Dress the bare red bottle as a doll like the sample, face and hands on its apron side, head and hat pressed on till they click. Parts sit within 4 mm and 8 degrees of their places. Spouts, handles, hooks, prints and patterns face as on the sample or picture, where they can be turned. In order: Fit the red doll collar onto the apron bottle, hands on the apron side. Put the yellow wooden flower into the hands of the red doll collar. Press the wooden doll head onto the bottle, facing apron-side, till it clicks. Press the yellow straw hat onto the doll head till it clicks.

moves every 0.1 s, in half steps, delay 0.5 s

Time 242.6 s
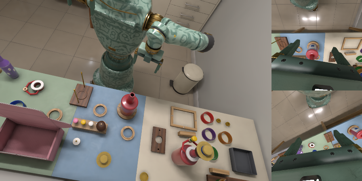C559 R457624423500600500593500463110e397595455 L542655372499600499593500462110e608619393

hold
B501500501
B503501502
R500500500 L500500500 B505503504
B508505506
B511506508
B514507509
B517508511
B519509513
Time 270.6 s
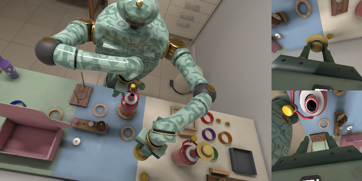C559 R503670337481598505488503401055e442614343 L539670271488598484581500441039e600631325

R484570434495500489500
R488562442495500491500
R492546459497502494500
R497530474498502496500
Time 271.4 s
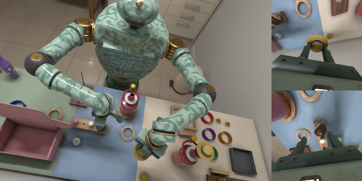C559 R493696307499600501485501401073e430634342 L539670271488598484581500441039e600631325

R500500500
hold
hold
hold
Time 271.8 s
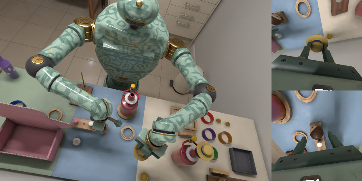C559 R493698306500600500485500401073e430635342 L540670271488598484581500441039e600631325

R502512502
R502524504
R500532502
R500534502
R500530502
R500524502
R500514502
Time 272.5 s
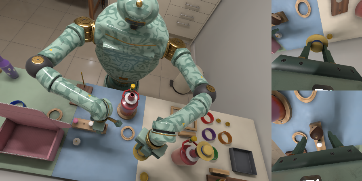C559 R493700306500600500485500401073e430637341 L540670271488598484581500441039e600631325

R500506502
hold
R500500500500500500460
R500498500500500498460
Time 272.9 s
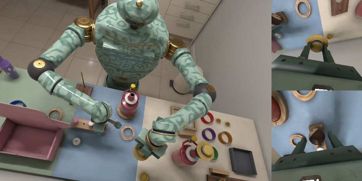C559 R493707306500600500485500401073e431641341 L540670271488598484581500441039e600631325

R502498502500500500460
R502498502500500500490
R500498500500500500490
R500498500500500500490
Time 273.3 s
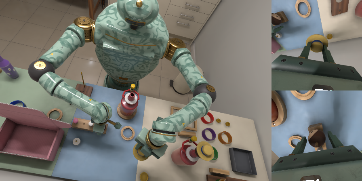C559 R493708306500600500485500401068e431642341 L540670271488598484581500441039e600631325

hold
R500498502
hold
hold
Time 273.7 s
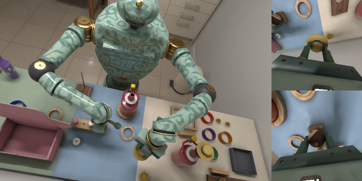C559 R493708306500600500485500401052e431642341 L540670271488598484581500441039e600631325

hold
R500486500
R500470502
R502456504
R504448504
R507446509500492500500
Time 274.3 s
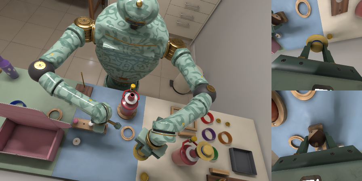C559 R493708306500600500485500401052e431642341 L540670271488598484581500441039e600631325

R515446516500484500500
R522442524500476500500
R529438533500468500500
R535436536500464500500
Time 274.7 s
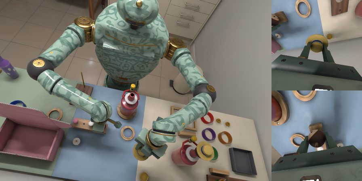C559 R493701306500600500485500401052e430637341 L539670271488598484581500441039e600631325

R535438536500466500500
R535440536502466500500
R537442534502466498500
R537448532500466498500e524476500
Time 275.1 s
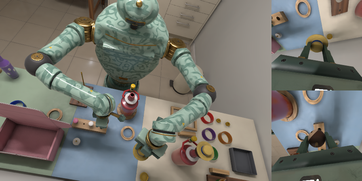C559 R497689310500600500499500400052e432628342 L540670271488598484581500441039e600631325

R537450532500464500500
R539450534500466500500
R545448537500466500500
R546448539500468500500
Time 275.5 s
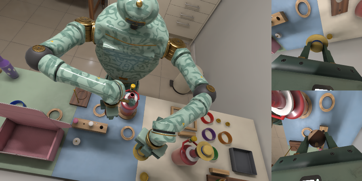C559 R505676318500600500526500403052e437620343 L540670271488598484581500441039e600631325

R542452538502472500500
R533464527500480500500
R522476518500488500500
R509488509500494498500
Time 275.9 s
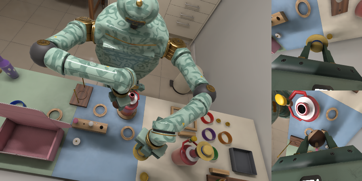C559 R513665325500600500550500413052e444613343 L540670271488598484581500441039e600631325

R502496504
hold
hold
hold
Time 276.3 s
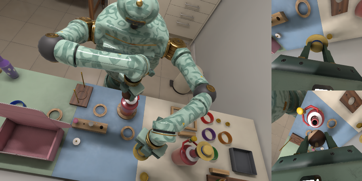C559 R522656332499600500565501424052e451607345 L540670271488598484581500441039e600631325

R511500509
R522502518
R524506520
R520510518
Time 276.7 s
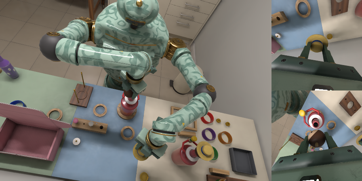C559 R522655332500600501567500425052e451607345 L540670271488598484581500441039e600631325

R513514511
R506516505
R500518502
R498520502
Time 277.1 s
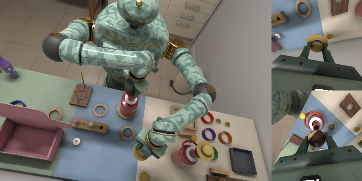C559 R526656335500600500566500425052e454608344 L540670271488598484581500441039e600631325

R500522502
R500522502
hold
R498506502
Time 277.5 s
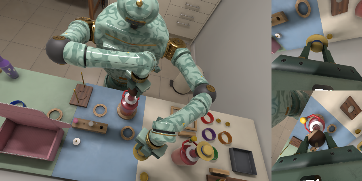C559 R528660336500600501567500425052e455610343 L540670271488598484581500441039e600631325

hold
hold
R500512500
R500518500
